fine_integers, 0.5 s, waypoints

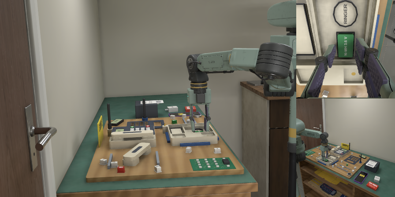R 530 0 58, 0 0 -100, -100 1 0, 38. Base. Camera 745 1412 436, -1 -98 -18, -100 2 -5
53042,-13,5818,22112,-22273,43,3823,0,0,0

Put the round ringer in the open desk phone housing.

52154,-8867,8879,22118,-22282,17,5124,4,-1,0
